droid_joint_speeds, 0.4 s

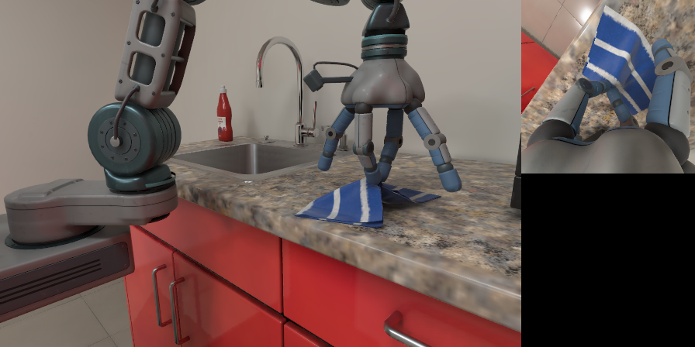R joints 47 5 13 93 1 74 -52, 408 -420 978, 0 0 -100, 100 0 0, 0, tips 0 -8 158, 97 0 155, 0 9 158, -102 0 154. Torso joints 524. Camera -50 -664 1096, 65 72 -23, 74 -68 -3

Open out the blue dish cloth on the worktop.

[-0.04, 0.00, -0.11, 0.06, 0.00, 0.05, 0.04, 1.00, 0.000, 0.000, 0.000, 0.000, 0.000, 0.000, 0.000, 0.000, 0.000, 0.009, 0.000, 0.003, 0.000]
